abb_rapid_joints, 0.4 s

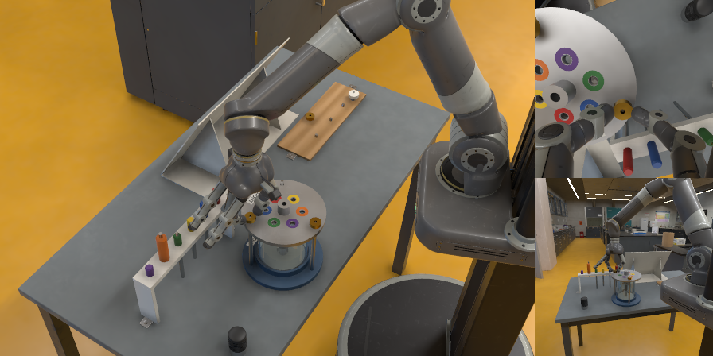R joints 2 23 26 108 -29 60 -32, 533 175 207, 0 0 -100, 68 73 0, 21, tips 0 -24 176, 30 125 156, 0 20 178, -30 126 156. Torso joints 750. Base. Camera 291 1197 1431, 13 -67 -73, -98 -19 0
MoveAbsJ [1.6,23.0,26.1,108.3,-28.7,60.4,-32.5], vmax, fine, tool0;
g_MoveTo 21.1;
Set_thumb [0.0,-24.5,176.0];
Set_index [30.3,125.2,156.5];
Set_middle [0.0,19.9,177.7];
Set_ring [-30.3,125.7,155.9];
Set_torso [750.0];
Set_base [0.0,0.0,0.0];

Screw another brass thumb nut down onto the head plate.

MoveAbsJ [-5.9,21.7,16.6,108.6,-23.6,59.5,11.1], vmax, fine, tool0;
g_MoveTo 6.2;
Set_thumb [0.0,-14.9,172.7];
Set_index [30.3,127.4,154.3];
Set_middle [0.0,7.9,173.8];
Set_ring [-30.3,125.9,155.7];
Set_base [0.1,0.0,0.0];
